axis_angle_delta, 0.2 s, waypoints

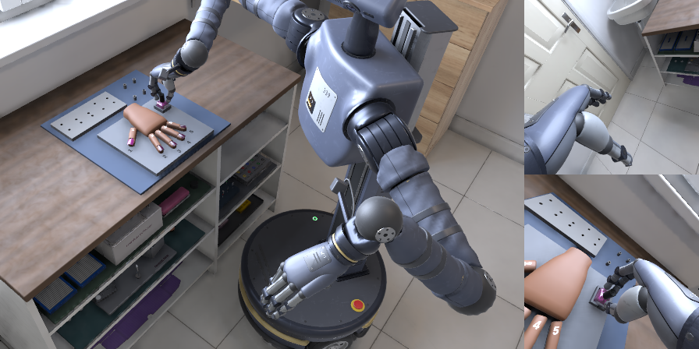R 450 -351 65, 3 0 -100, 60 -80 2, 17, tips 10 33 123, 25 64 125, 5 65 126, -10 43 57, -22 41 52. L 350 458 232, 0 0 -100, -100 0 0, 96, tips 15 12 123, 21 -106 124, 4 -106 125, -13 -107 122, -28 -104 102. Base. Camera 622 866 1032, -27 -63 -73, -95 31 8

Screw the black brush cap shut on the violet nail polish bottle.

right position: 0.0 0.0 0.0; rotation: 0.00 0.00 1.00 3.0; gripper: 4.2; thumb: 0.3 -1.2 0.1; index: -0.1 1.3 0.1; middle: 0.1 1.1 -0.1; ring: 0.0 -0.2 0.7; little: 0.0 -0.2 0.6
left position: 0.0 0.0 0.0
base: 0.0 0.0 0.0
